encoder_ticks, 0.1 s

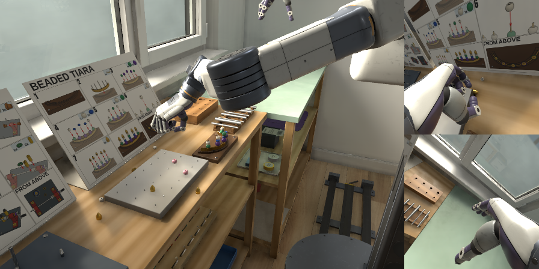R joints 118 77 -92 134 -99 84 -123, 431 -281 356, 0 0 -100, 100 0 0, 96, tips 15 -12 123, 21 106 124, 4 106 125, -13 107 122, -28 104 102. L joints 65 45 -86 99 33 -82 104, 590 247 57, 4 -6 -100, -76 -65 1, 10, tips 18 -29 106, 18 -65 108, 7 -44 74, -10 -40 66, -21 -39 59. Torso joints 706. Base. Camera 113 969 475, 41 -80 -44, -89 -45 -1
3385,2929,1004,3575,920,2999,651,96,15,-12,123,21,106,124,4,106,125,-13,107,122,-28,104,102,2787,2556,1067,3174,2426,1117,3234,10,18,-29,106,18,-65,108,7,-44,74,-10,-40,66,-21,-39,59,706,0,0,2048

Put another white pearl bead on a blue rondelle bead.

3385,2930,1004,3575,920,2999,651,96,15,-12,123,21,106,124,4,106,125,-13,107,122,-28,104,102,2783,2506,1084,3097,2429,1063,3289,11,18,-29,107,18,-65,108,7,-44,74,-10,-40,66,-21,-39,60,706,0,0,2048
